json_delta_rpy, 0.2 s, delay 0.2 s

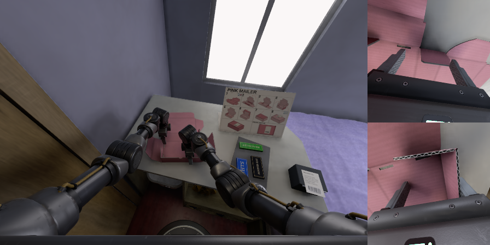R 530 -43 17, -3 -10 -99, -100 1 3, 90. L 663 121 41, 10 -1 -99, 99 1 10, 100. Base. Head 0 49. Camera 121 -1 780, 66 0 -75, 0 -100 0

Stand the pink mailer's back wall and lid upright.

{"left": {"position": {"x": -6.2, "y": 0.2, "z": -1.1}, "rotation": {"roll": 0.0, "pitch": -0.2, "yaw": 0.0}, "grip": 0.76}}
